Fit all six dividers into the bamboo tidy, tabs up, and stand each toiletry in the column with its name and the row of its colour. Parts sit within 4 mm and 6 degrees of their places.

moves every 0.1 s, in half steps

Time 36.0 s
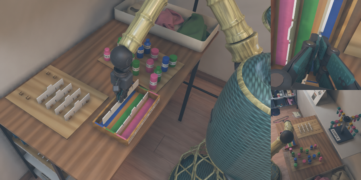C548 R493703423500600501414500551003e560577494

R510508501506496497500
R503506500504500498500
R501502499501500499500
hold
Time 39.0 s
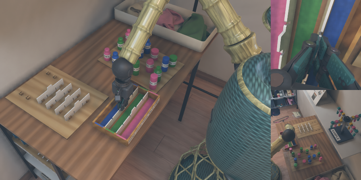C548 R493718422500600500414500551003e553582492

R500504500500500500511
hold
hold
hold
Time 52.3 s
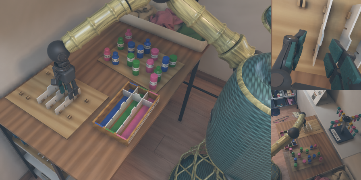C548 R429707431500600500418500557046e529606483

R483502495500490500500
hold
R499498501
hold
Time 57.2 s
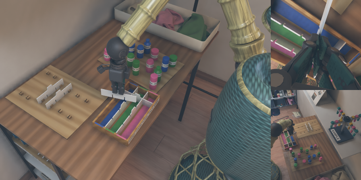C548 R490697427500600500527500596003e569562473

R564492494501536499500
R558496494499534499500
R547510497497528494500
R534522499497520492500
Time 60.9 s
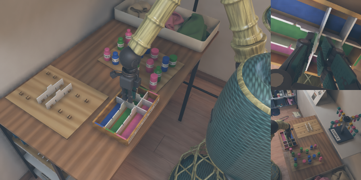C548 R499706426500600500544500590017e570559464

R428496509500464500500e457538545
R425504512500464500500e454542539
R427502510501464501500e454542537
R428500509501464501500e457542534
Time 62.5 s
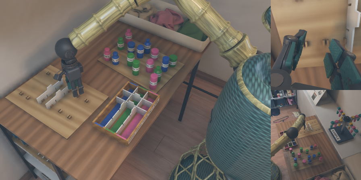C548 R435706436501600500440501580046e533600485

R430502513500466503500e463552495
R432500510500468503500e464550491
R439502509500470500500
R449500504500474500500
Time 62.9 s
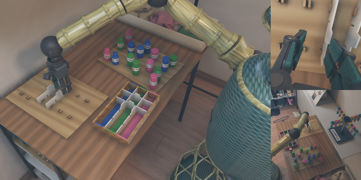C548 R420707439501600500422501562046e526611483

R463500501500482503500
R477500501500488503500
R489498500
hold
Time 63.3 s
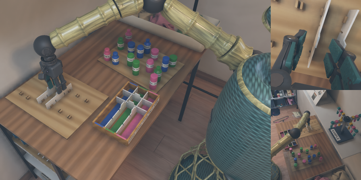C548 R414707439500600500416500554046e522616481

hold
hold
R500500500
R500506500500500500469
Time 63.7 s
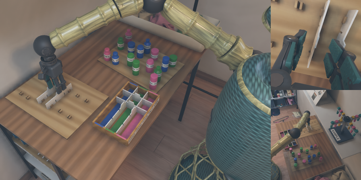C548 R414707439500600500416500554046e523616481

R500516500
R500524500
R500530503
R500528503
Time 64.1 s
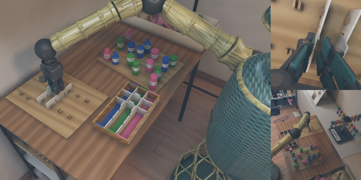C548 R414712439500600500416500554015e522618481

R499522501
R500512500
hold
hold
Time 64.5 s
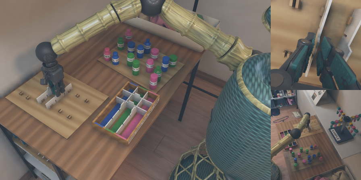C548 R414715439500600500416500554015e521619481

R500500500501498501485
hold
R501500499500500500500
R500498497
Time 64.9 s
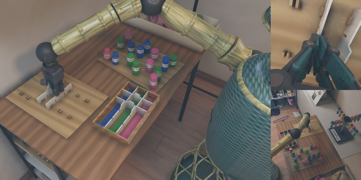C548 R414715439500600500416500553003e521619481

hold
hold
hold
R500486500
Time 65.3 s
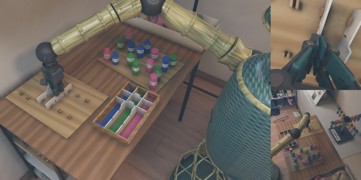C548 R414715439500600500416500554003e521619481

R503474500e506492506
R515466495500508500500e512480508
R532468489500518500500
R552472483500526497500
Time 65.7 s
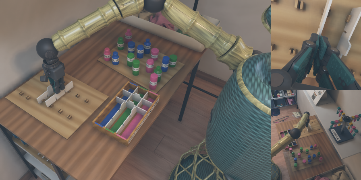C548 R417709438499600500419499559003e524614482

R563480480500532497500
R567486478500538500500
R569486480500538500500e537444505
R570486481500538497500e537448505
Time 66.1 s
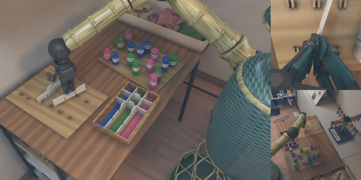C548 R432705434499600500438499578003e532601483

R569486480500538497500e537448499
R567486478499536499500e538448492
R570486475499536499500e541446489
R569486477500538500500e539448485
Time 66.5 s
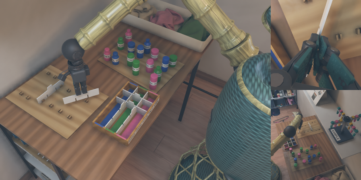C548 R447703429499600500462500592003e540589481

R567486478501538499500e539448482
R569486477500536497500
R569486477499536499500
R569486480500536500500
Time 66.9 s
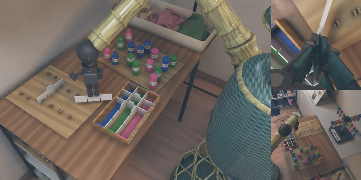C548 R462700424500600500490500599003e549577476

R569486480501536499500
R567486478500538497500e543454472
R569486477499538499500e545458473
R567486478500536500500e549458469
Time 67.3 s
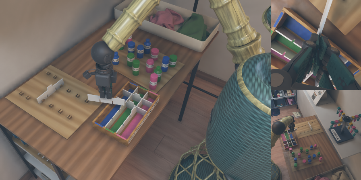C548 R477697419500600500518500598003e559567469

R569486477500536500500
R566488477500536497500
R560494480498532496500
R546514486497524494500
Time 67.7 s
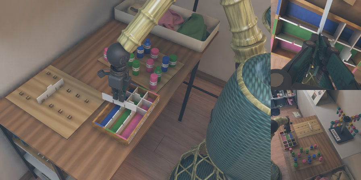C548 R491695415500600500544500590003e570558461

R531534491497516492500
R514536494497508492500
R504524498497502494500
R503510500497500497500
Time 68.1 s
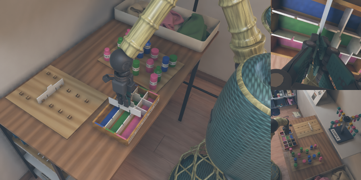C548 R495701413505600498550499586003e567560460

hold
R499500499
hold
hold
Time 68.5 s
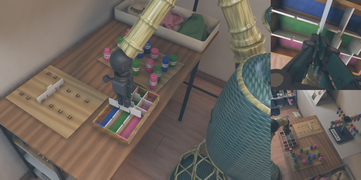C548 R495702413506600497550500586003e566560461

hold
R500506500
R501514499500500497500
R500520500e482512505
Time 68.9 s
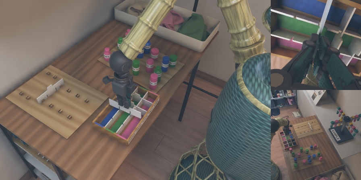C548 R496703413507600497550499587003e565561460

R499520501
R497512503
R494504503
R496502502500502503500
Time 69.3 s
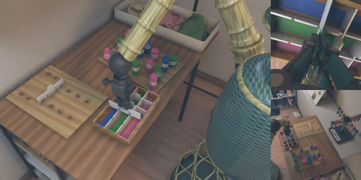C548 R495706414507600497550499586003e562563461

R497504500503500506500
R500504500504500507500
R500504500504500507500
R500504500503500508500
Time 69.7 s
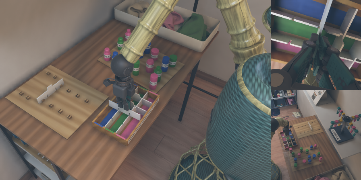C548 R495707413503600499550500586003e564561458

R501508499504500507500
R501518499504500507500
R503528497503500506500
R503530497
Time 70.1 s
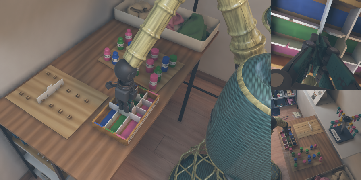C548 R496711413499600501550500586003e563561452

R501530499
R500524500
R500516500
R501510501501500501500
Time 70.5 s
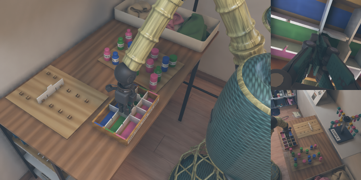C548 R496715413499600501551500586003e560562450

hold
hold
R501510501501500501511
hold
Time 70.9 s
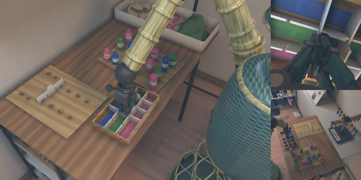C548 R496715413499600501551500586010e560562450

hold
hold
R501500501
R500488500
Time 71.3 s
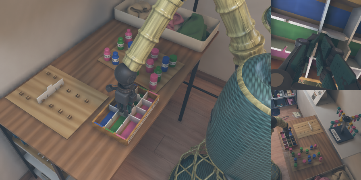C548 R496715413499600501551500586015e561562449

R494466503501496501500e519490521
R485442505500490500500e525488538
R465446514500482500529e510498545
R440472520500472500500
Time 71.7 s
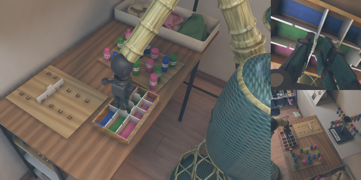C548 R491705415498600501542500591025e564561456

R424496525500464500500
R420502529500462500500
R422500528500464500500
R423502529500464500500e455550551
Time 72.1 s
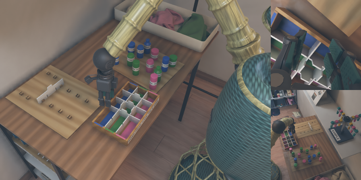C548 R475705420499600500519500598046e555569467

R422504528500464500500e456552549
R422502528500464500500e459552541
R423500526501464501500e460552534
R422502528500464503500
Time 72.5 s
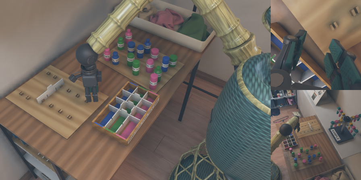C548 R456705427499600500488500599046e546581477

R422502528499464501500
R423502529500464500500
R423502526500464500500
R423502526501464501500
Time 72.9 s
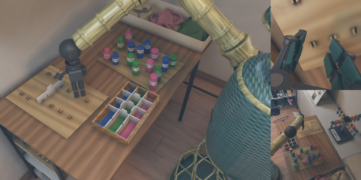C548 R439706434500600500461500592046e537593482

R423502526501464501500e462558511
R423502526500464503500
R422502528499464501500
R423502526500464500500
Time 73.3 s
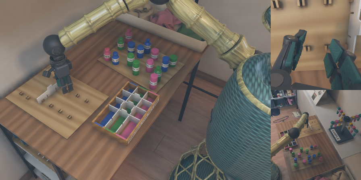C548 R422706440500600499437501578046e528607483

R424502522501464501500
R427502525501466501500
R434502523501470501500e467558483
R447502518500476503500
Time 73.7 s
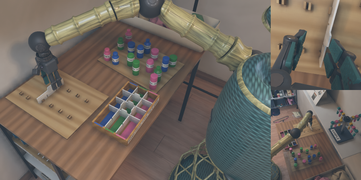C548 R407707446501600500420501561046e520620479

R459500511500482503500
R473498505501488501500
R487500502501494501500
hold
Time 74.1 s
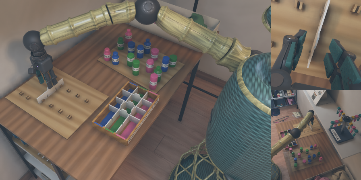C548 R402707447500600500416500554046e516626476

R500498500
hold
hold
hold
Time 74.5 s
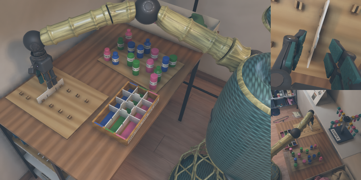C548 R402707447500600500416500554046e516626476

R500510500500498500469
R500520500
R499530501
R500532503
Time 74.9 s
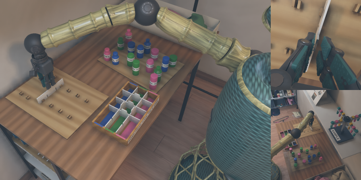C548 R402712447500600500415500553015e516627476

R500526500
R500516500
R501508499
hold
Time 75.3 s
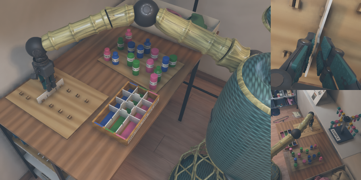C548 R402715447500600500415500553015e515629476

hold
R500498500500500500485
hold
R500500497
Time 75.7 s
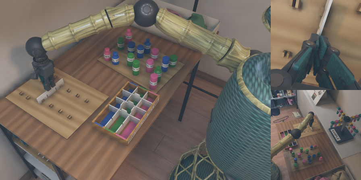C548 R402715448500600500415500553003e515629476

R500500497
hold
hold
R500486500
R501472499500502500500
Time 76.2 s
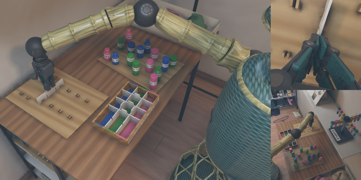C548 R402714447500600500415500553003e515629476

R511456494500506500500e511476505
R527450487500512500500e519460512
R547464476500524500500e527444518
R566480466500532500500e534434519
